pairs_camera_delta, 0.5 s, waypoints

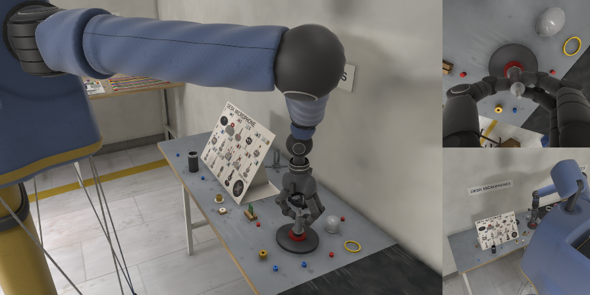R 250 231 1114, 8 92 39, 78 18 -60, 13, tips 0 -20 159, 15 15 160, -15 15 161. Base. Camera 797, -3 -89 -45

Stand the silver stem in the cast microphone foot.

position x=+0 y=+9 z=+5 grip=-13 thumb thumb_x=+0 thumb_y=+7 thumb_z=-3 index index_x=+0 index_y=-8 index_z=-5 middle middle_x=+0 middle_y=-9 middle_z=-5 | base forward=+0 left=+0 turn_left=+0.0
